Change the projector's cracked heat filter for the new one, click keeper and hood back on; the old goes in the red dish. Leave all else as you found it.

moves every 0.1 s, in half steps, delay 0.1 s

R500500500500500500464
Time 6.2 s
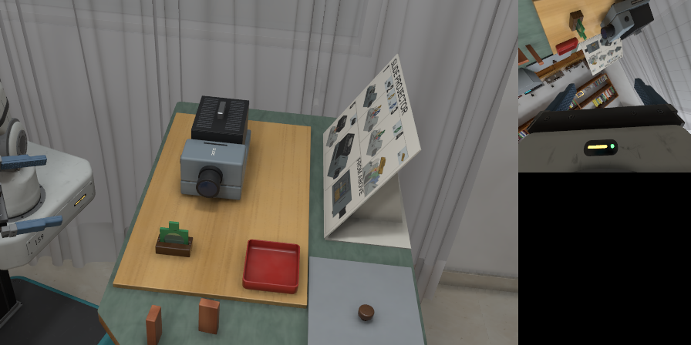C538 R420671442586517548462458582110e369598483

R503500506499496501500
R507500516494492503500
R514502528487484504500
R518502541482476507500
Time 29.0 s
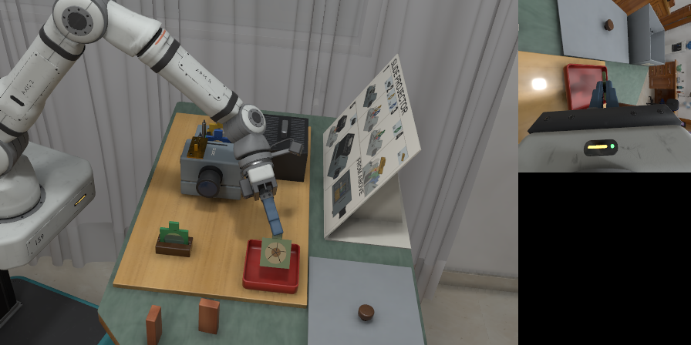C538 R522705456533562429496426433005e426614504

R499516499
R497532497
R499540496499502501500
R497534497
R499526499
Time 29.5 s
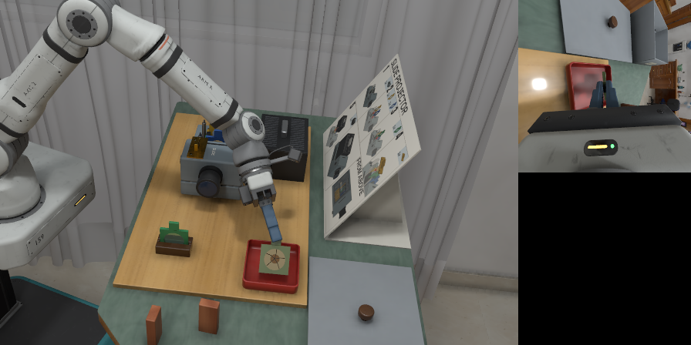C538 R522710455533562428495425433005e429616504

R497520500
hold
R500504500
hold
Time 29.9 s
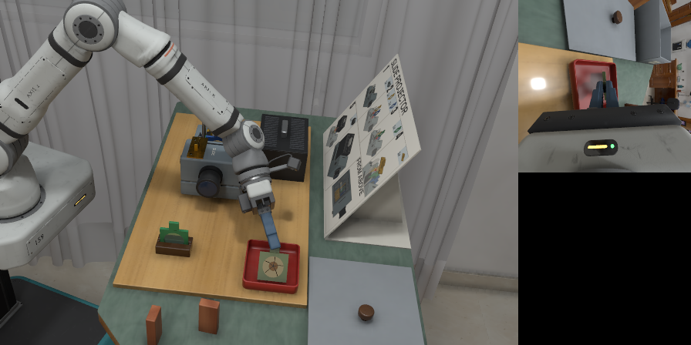C538 R522714455532561428495425434005e431618504

hold
R500500500500500500500
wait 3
R500500500500500500521
hold
hold
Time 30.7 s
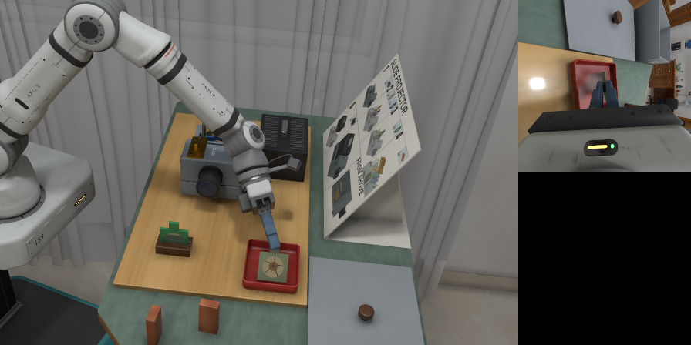C538 R522714455532561428495425435005e431618504

hold
hold
hold
R500500503
R501502516501500499500
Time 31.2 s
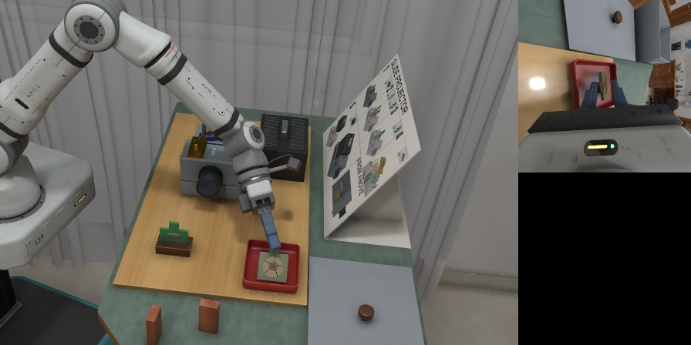C538 R522714455532561428495425434026e431618504

R500496525
R496474524
R486458517504500501500
R467456513513500501500
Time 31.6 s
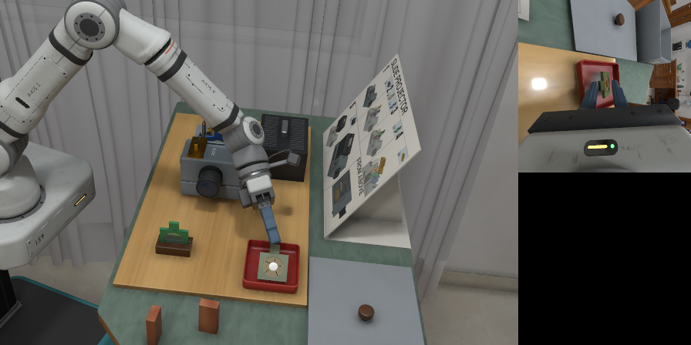C538 R522712459533561428495425434026e430617506

R448464510523500500500
R429474505530500499500
R421482502535500499492
R418486505538502499500
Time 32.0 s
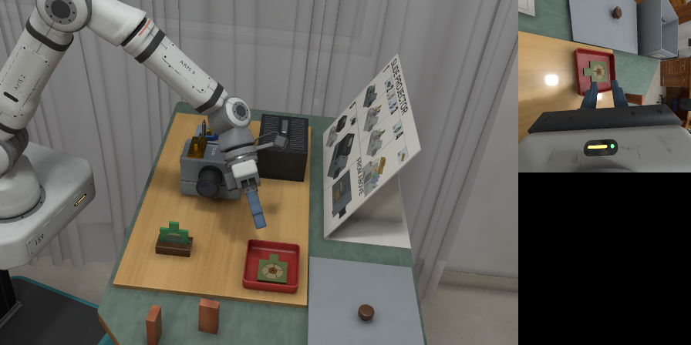C538 R512705461533571437495435424026e417608505

R418484505537502500500
R418482505537502500500
R418482505537500500500
R418482505538500499500
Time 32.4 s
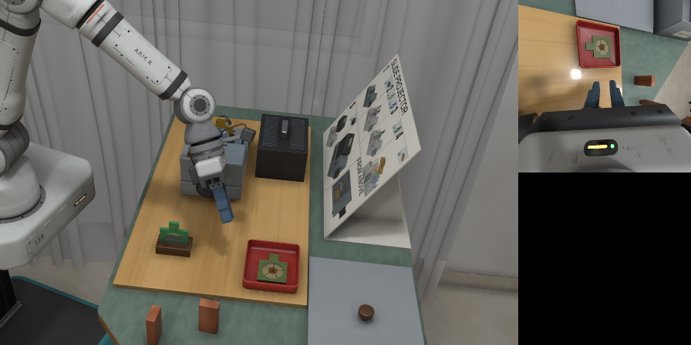C538 R495701462532584457494456410018e399600502

R417482507537500500500
R417482507537502500500
R425484507537500500500
R438486505533500502500
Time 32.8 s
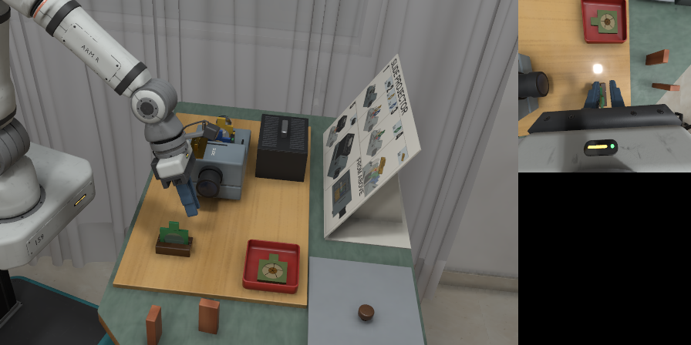C538 R478697463533592480493481402018e383596503

R455494505525500500500
R473506504514500500500
R487516501508500500500
R500522500
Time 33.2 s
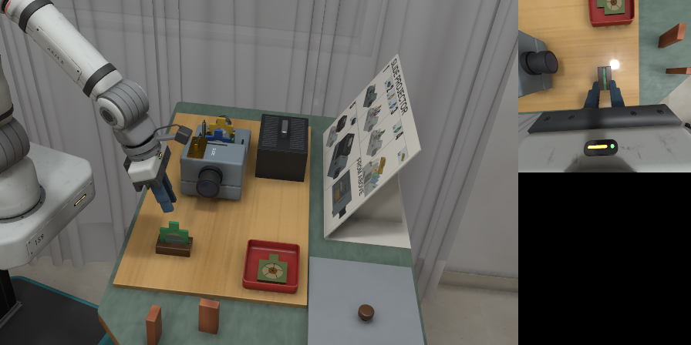C538 R468696463533594496493499400018e376595504

R504520499
hold
hold
hold
